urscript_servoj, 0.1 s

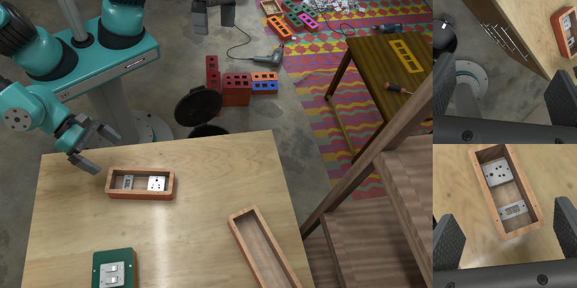R joints -1 25 113 96 9 38, 603 -156 1002, 67 40 -63, 61 -77 16, 94. L joints -16 5 115 -18 39 -141, 536 230 1169, 41 -23 -88, 20 -92 33, 94. Camera 1078 -166 1707, -41 31 -86, 58 81 2
servoj([-0.0226, 0.4327, 1.9792, 1.6718, 0.1493, 0.6672]) # right
rq_move(0) # right
servoj([-0.2720, 0.0954, 2.0077, -0.3204, 0.6745, -2.4604]) # left
rq_move(0) # left

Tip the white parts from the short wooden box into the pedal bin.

servoj([-0.0101, 0.4864, 1.9066, 1.3587, 0.2984, 0.9512]) # right
